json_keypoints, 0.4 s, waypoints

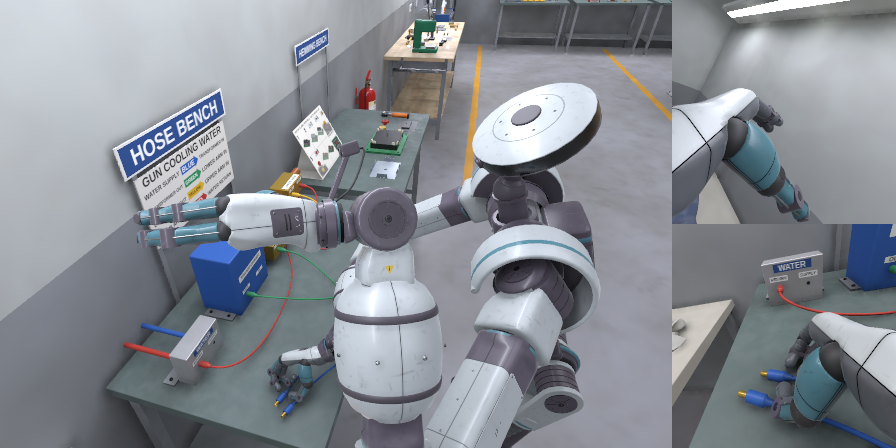R 607 279 6, 21 61 -76, 95 -31 0, 14, tips 24 34 133, 26 82 135, 9 55 93. L 568 493 755, 95 -16 -28, -27 -87 -41, 119, tips 21 14 152, 30 -130 154, 6 -130 154. Base. Camera 255 886 1058, 23 -79 -57, -97 -26 -4
{"right": {"points": [581.9, 204.9, 96.9, 590.5, 284.0, 5.5, 622.7, 273.4, 5.6], "thumb": [23.7, 34.1, 132.9], "index": [25.7, 82.0, 135.1], "middle": [9.0, 54.8, 92.6]}, "left": {"points": [454.9, 511.4, 788.9, 549.7, 432.2, 725.9, 587.0, 553.0, 783.5], "thumb": [21.4, 13.5, 151.9], "index": [29.9, -129.6, 153.6], "middle": [5.8, -130.1, 154.5]}, "base": [0.0, 0.0, 0.000]}

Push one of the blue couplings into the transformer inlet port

{"right": {"points": [586.8, 222.3, 92.0, 595.8, 300.3, -0.3, 627.9, 289.3, -0.2], "thumb": [24.7, 34.1, 133.9], "index": [25.5, 82.5, 134.7], "middle": [9.0, 54.8, 92.7]}, "left": {"points": [455.5, 511.7, 788.4, 550.1, 432.4, 725.3, 587.7, 553.2, 782.7]}, "base": [0.1, -0.1, 0.000]}
